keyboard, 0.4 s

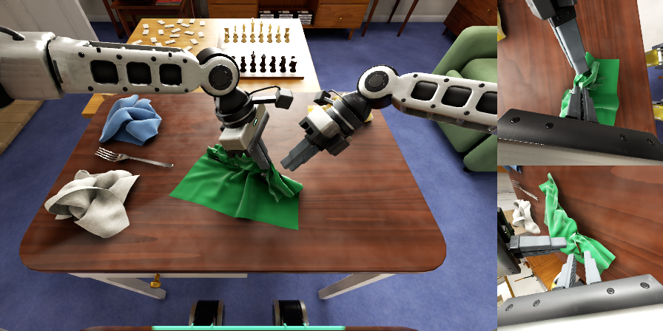R 89 388 283, -66 70 -27, 65 72 27, 16. L 34 386 286, 40 90 -15, -34 0 -94, 2. Base. Head 0 54. Camera 1259, 0 81 58, 100 0 0

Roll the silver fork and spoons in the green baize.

R> a4 f5 s2
